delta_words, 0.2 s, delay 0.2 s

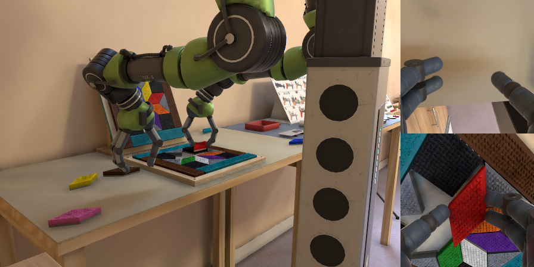R 1 256 1134, 1 100 0, 100 -1 1, 37, tips 0 -28 145, 12 26 147, -12 26 147. L -154 236 811, -2 100 4, 82 0 58, 52, tips 0 35 145, 12 -34 147, -12 -34 147. Base. Camera 303, 0 20 98, 100 0 0

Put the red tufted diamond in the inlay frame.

R right 0 tipaway 0 close 15t500510498i500491498m500491498 L left 66 down 3 near 98 tipnear 1 ccw 43 tipright 2 close 1t500500500i500500500m500500500 B500500500
